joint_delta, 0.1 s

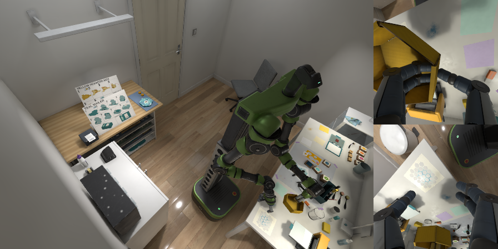R joints -34 -23 114 -39 -64 -107, 370 -104 961, 14 9 -99, -88 46 -8, 80, tips 0 -50 145, 12 48 147, -12 48 146. L joints -12 9 84 -25 -92 -91, 514 143 944, -6 -25 -97, 20 94 -26, 2, tips 0 10 129, 12 -9 130, -12 -10 130. Torso joints 827. Base. Camera 211 -904 2278, -45 47 -76, 64 76 10

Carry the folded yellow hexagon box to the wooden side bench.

R498499501499500502501t500500500i500500500m500500500 L500499502500499500498t500495497i500505497m500504498 B482497487
